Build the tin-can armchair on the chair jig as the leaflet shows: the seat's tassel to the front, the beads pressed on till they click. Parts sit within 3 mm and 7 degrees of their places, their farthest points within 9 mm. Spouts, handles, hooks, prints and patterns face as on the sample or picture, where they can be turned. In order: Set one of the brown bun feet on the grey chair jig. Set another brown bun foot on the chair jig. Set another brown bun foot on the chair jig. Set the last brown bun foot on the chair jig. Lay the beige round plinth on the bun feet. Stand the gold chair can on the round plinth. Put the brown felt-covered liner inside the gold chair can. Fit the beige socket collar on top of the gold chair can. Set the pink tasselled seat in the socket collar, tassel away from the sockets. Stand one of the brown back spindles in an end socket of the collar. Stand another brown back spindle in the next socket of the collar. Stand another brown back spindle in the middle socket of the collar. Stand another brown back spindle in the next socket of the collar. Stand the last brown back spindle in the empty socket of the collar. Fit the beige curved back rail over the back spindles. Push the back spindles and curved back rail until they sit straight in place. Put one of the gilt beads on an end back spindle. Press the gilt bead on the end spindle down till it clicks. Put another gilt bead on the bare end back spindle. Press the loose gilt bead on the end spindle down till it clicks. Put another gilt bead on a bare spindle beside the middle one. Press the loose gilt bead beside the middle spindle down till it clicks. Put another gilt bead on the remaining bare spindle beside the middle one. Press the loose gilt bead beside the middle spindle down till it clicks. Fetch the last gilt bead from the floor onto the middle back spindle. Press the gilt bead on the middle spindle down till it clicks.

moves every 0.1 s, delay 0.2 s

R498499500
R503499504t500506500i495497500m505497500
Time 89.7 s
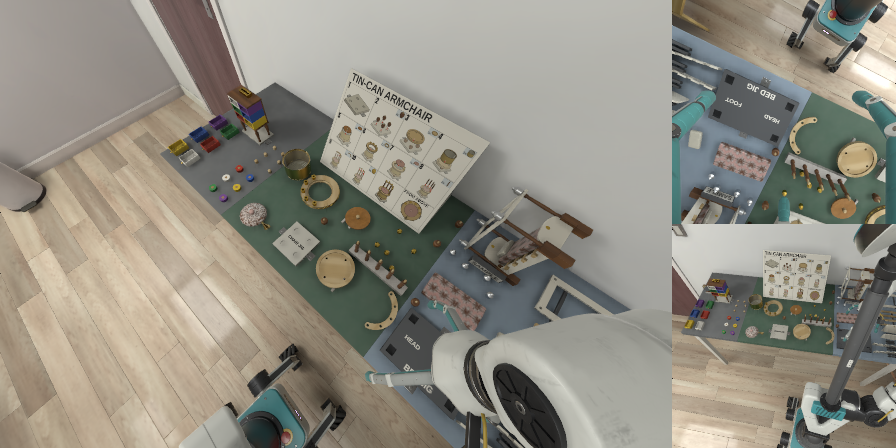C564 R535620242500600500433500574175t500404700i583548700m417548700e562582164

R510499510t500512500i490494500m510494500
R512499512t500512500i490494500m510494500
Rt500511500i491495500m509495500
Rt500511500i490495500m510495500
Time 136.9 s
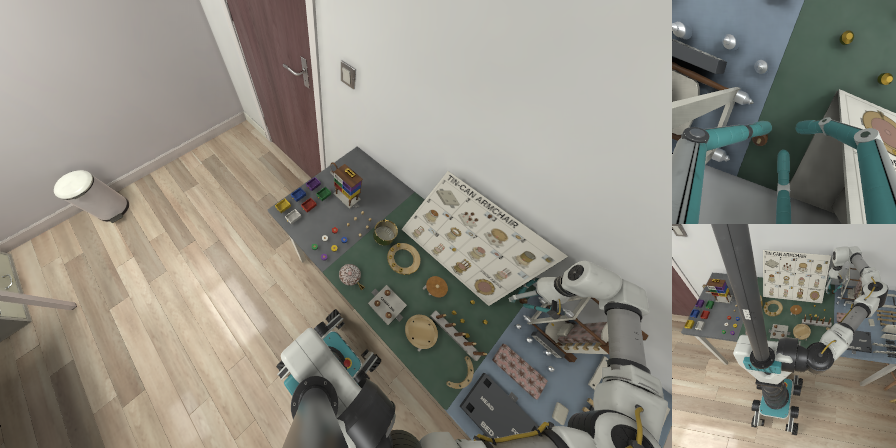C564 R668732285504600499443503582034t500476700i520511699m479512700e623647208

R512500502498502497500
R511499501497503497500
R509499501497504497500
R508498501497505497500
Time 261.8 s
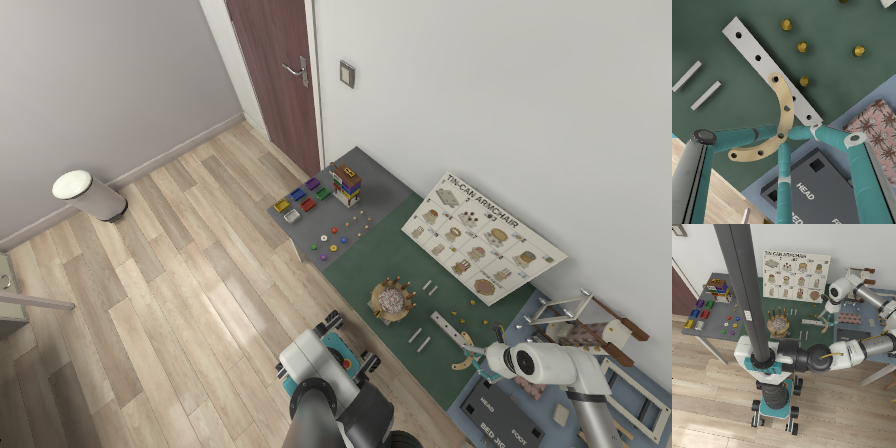C564 R607723242499600500589500454013t500484700i509507699m490507699e614647154

R477465549501476500500e509477549
R473465547501477500500e506478549
R469465544500477500500
R465465542500477500500
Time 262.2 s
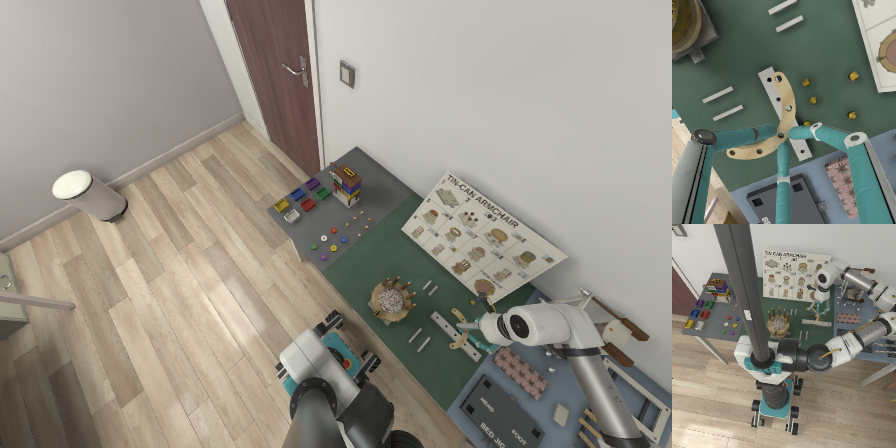C564 R602712260499600500598500482013t500484700i509507699m490506699e620640173

R462465539500477500500
R458465536501477500500
R456466532501476500500e492481544
R453467529501476500500e489478542
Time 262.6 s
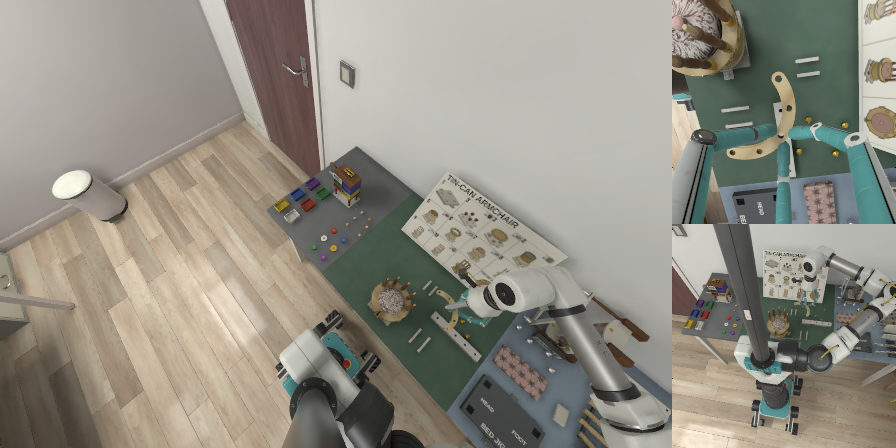C564 R591699275500600499599501510013t500484700i509507699m490506699e621632192

R451468526500476500500
R449469524500477500500
R448474521500477501500
R454491517500479501500
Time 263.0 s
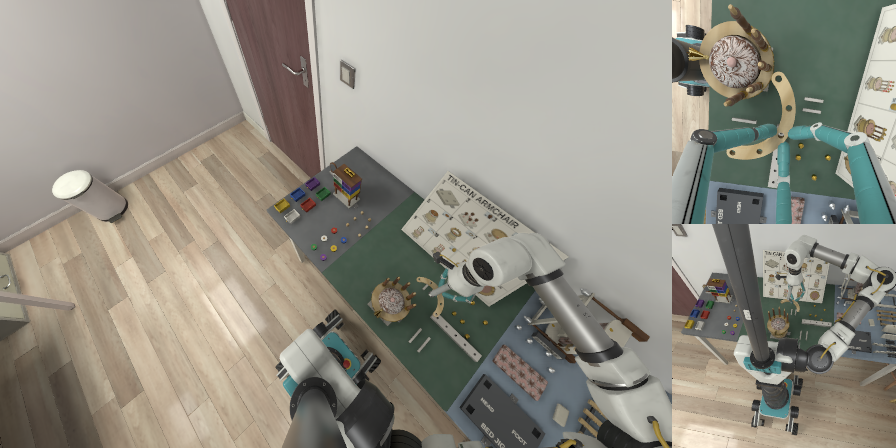C564 R575688285500600500592500538013t500484700i509507699m490506699e617625209

R464508513500482500500
R477518508501487500500
R489517504501492500500
R496510501e503505498
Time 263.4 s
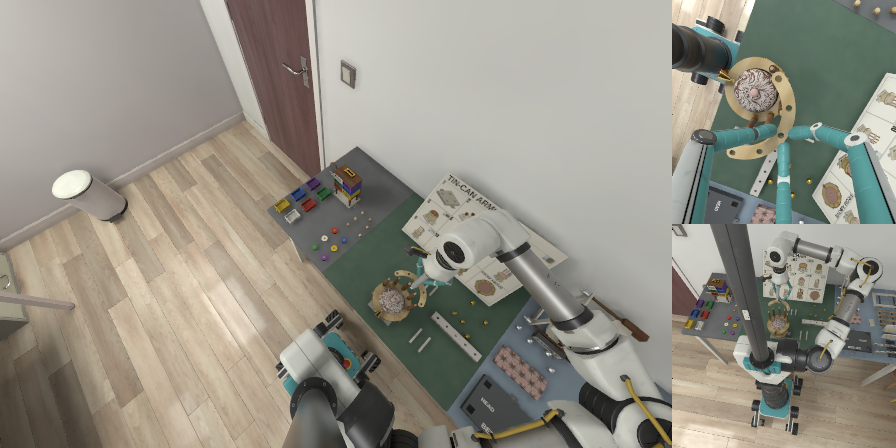C564 R560684292500600499579501561013t500484700i509507699m490506699e613622222

hold
hold
hold
R499502500497497501500
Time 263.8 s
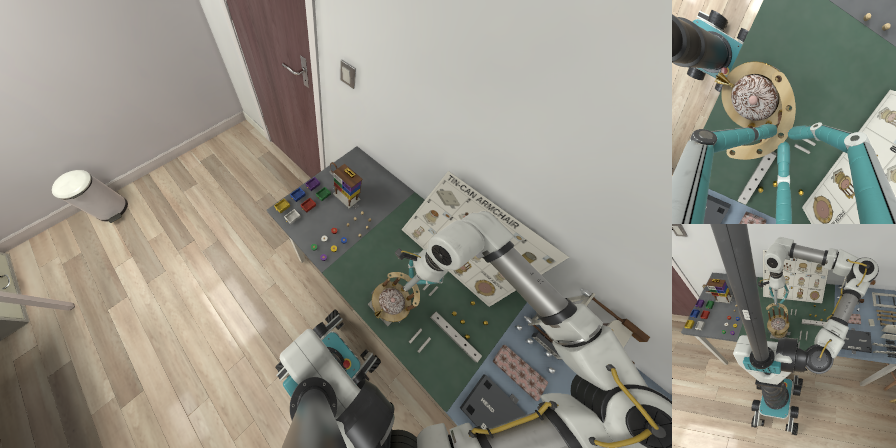C564 R557688293500600500575500566013t500484700i509507699m490506699e613623224

R500505501495494502500
hold
R499502501497497501500
R498499500499499500500
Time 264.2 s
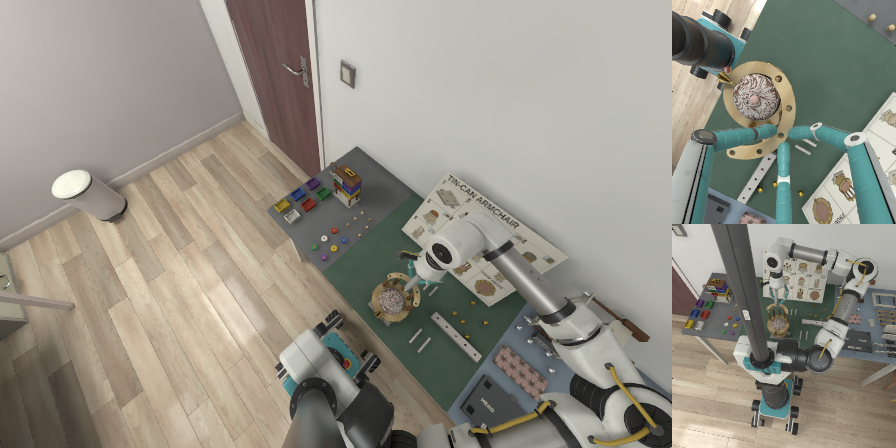C564 R557689293498600498573503569013t500484700i509507699m490506699e613624225

R498499500
hold
hold
hold
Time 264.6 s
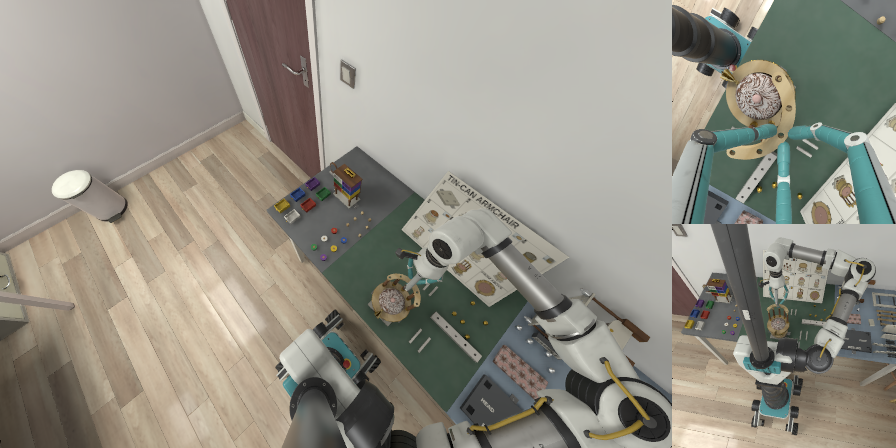C564 R557690293498600495571505570013t500484700i509507699m490506699e613625226

R499502500
R499504500
R499505500
R498503500
R498502500
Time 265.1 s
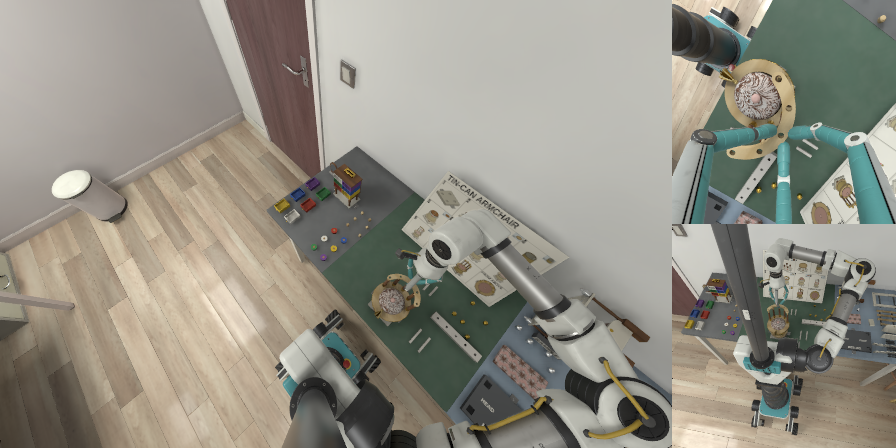C564 R558691293498600495571505570013t500484700i509507699m490506699e613625226

R498502500
R499502500
R499502500
R499502500
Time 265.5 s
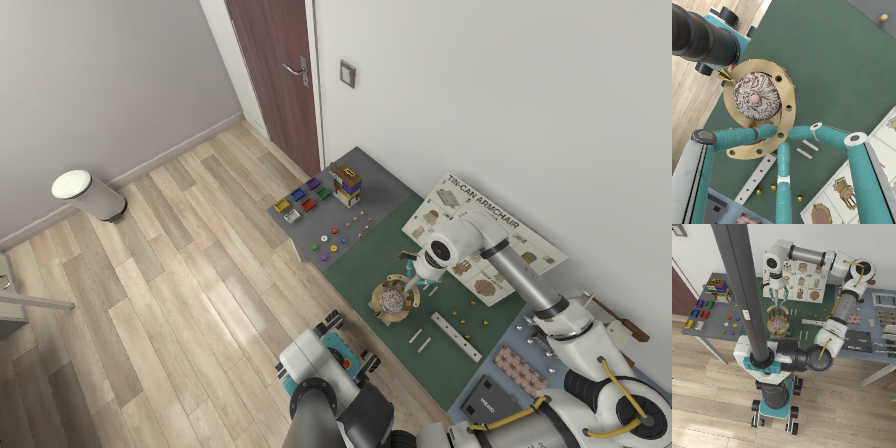C564 R557692293498600495571505570013t500484700i509507699m490506699e613626226

R498502500
R498502500
R498502500
hold
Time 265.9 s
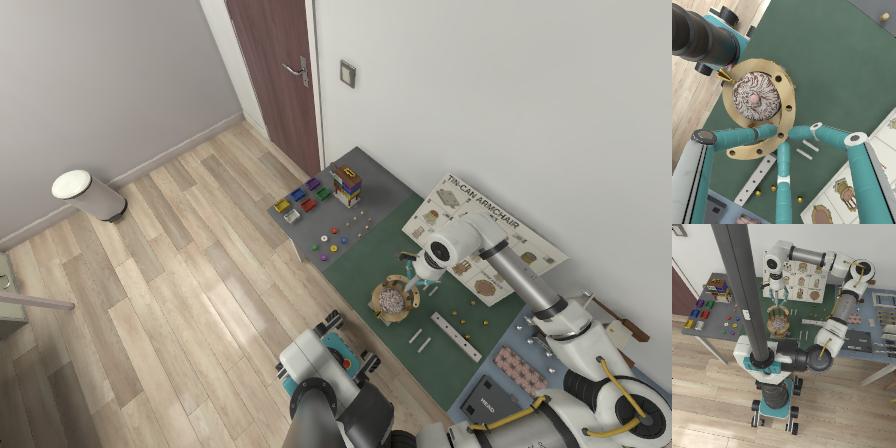C564 R558693293498600495571505570013t500484700i509507699m490506699e613626226

hold
hold
R499501500
R499503500500501499500
R499505500
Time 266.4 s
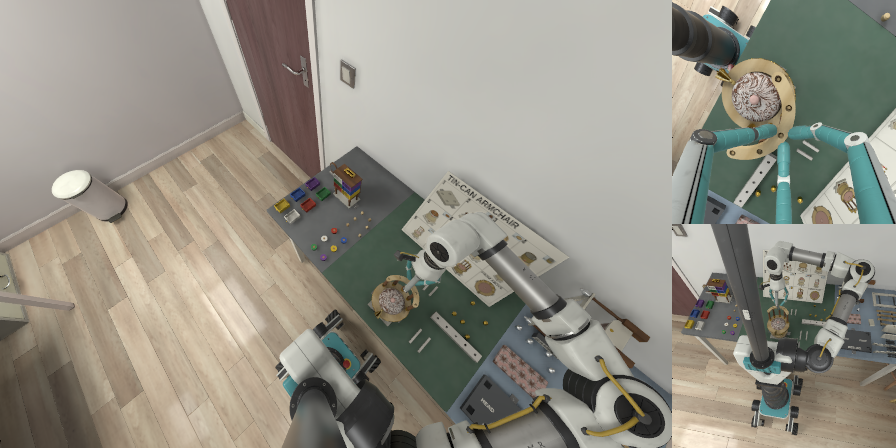C564 R557694292498600495571505570013t500484700i509507699m490506699e613627226

R498504500500501500500t500506498i500496500m502497499
R498503500t500502500i500499500m501499500
Rt500499500i501500500m499500500
Rt500498500i501500500m498500500
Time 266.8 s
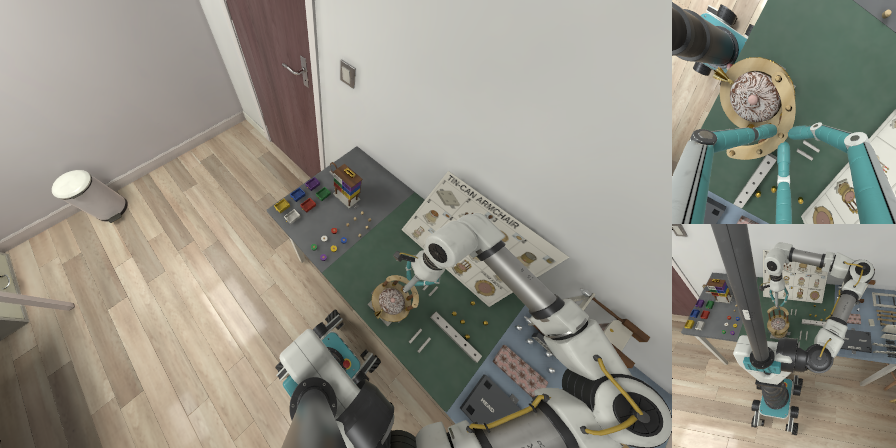C564 R558695293498600495571505570014t500484700i510507699m490506699e614627227

Rt500498500i502501500m497501500
Rt500498500i502501500m497501500
Rt500495500i506503500m494503500
Ri508504500m493504500
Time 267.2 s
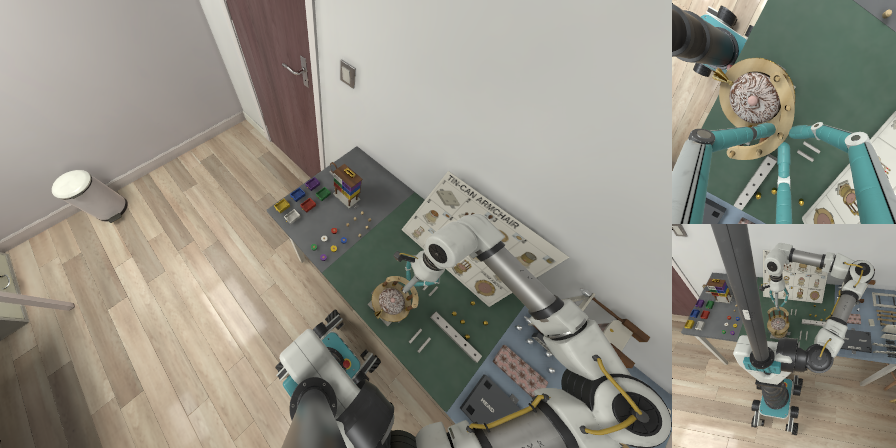C564 R558696292498600495572505570017t500481700i511508699m488507699e614628226

hold
Ri504502500
Ri502500500
Rm499501500
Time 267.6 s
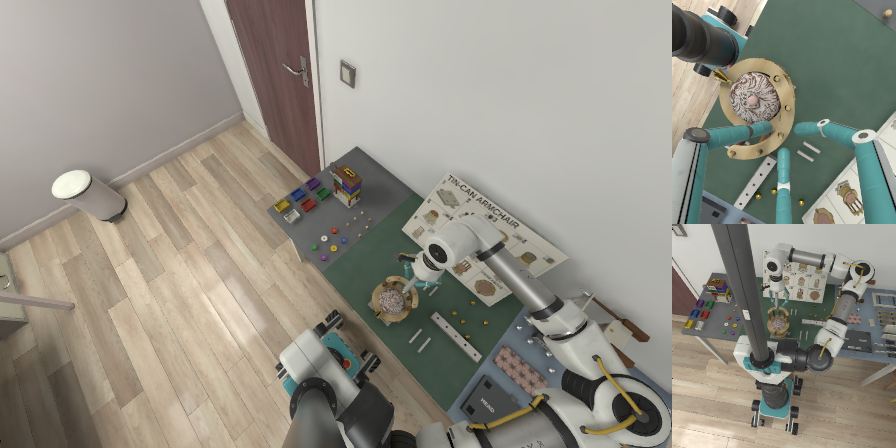C564 R558696292498600495572505570032t500477700i518512699m481511699e614628226

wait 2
R499491500
R499484500500502499500t500498499i502501500m498501500
R498481500500510499500t500492499i507504500m493504500
R498483500500520499500t500487499i512507500m489507500e497487495
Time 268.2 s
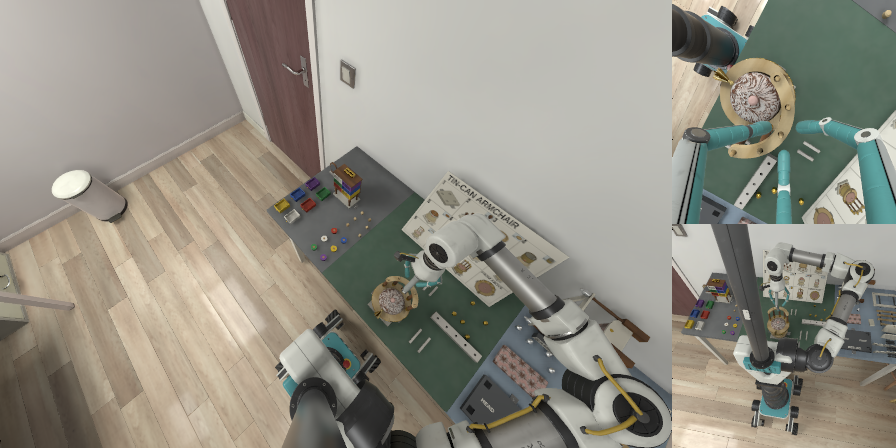C564 R558694292498600495572505570034t500476700i520512699m479512699e614628226

R498488500500531499500t500484500i515509500m486508500e497485493
R499491500500538498500t500483500i515509500m485509500
R498494499500542498500t500483500i515509500m484509500
R498495499500544498500t500483500i515509500m484509500
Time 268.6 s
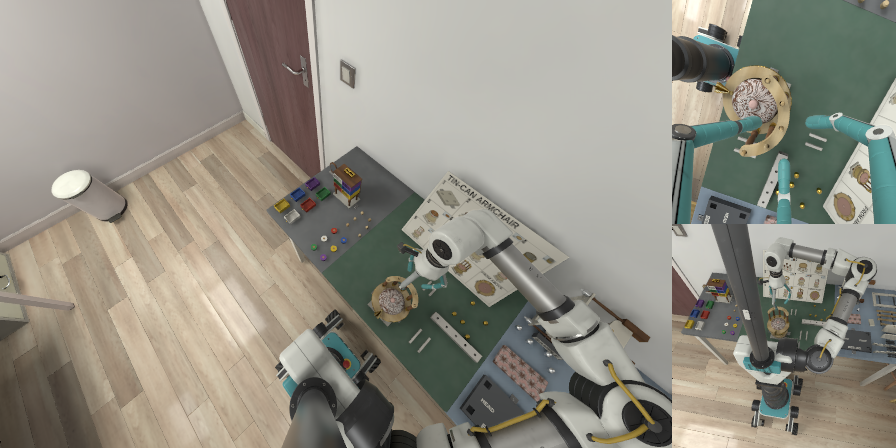C564 R558689293498600496587504549065t500461699i534520699m467519699e612623225

R498495500500545498500t500486500i512507500m488507500e498488492
R498495500500546498500e496485492
R497495499500546499500t500497500e494484493
R497495499500546499500
